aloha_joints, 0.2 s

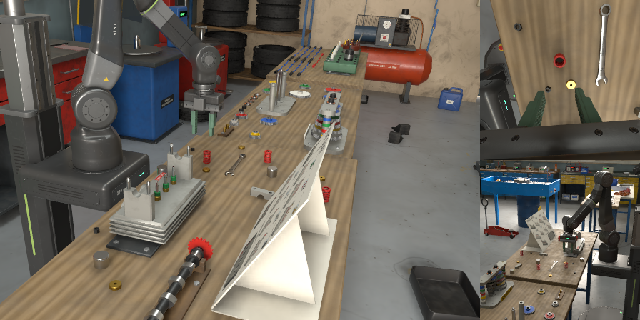R joints -40 18 116 -1 46 130, 338 150 940, 0 -1 -100, 100 1 0, 44. Torso joints 445. Base. Camera 797 -1052 1400, -25 88 -40, 96 29 5
[-0.706, 0.317, 2.026, -0.010, 0.806, 2.274, 0.40, 0.445, 0.000, 0.000, 0.000]

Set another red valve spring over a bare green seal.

[-0.793, 0.415, 2.003, -0.001, 0.726, 2.356, 0.40, 0.445, 0.000, 0.000, 0.000]
